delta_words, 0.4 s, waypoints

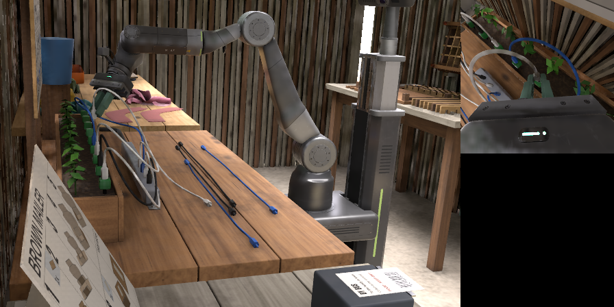R -360 284 1507, -32 70 -64, -89 0 45, 13. Base. Camera 1275, 1 25 97, 100 -5 0

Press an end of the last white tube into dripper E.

R left 6 down 29 near 6 cw 1 close 13 B500500500
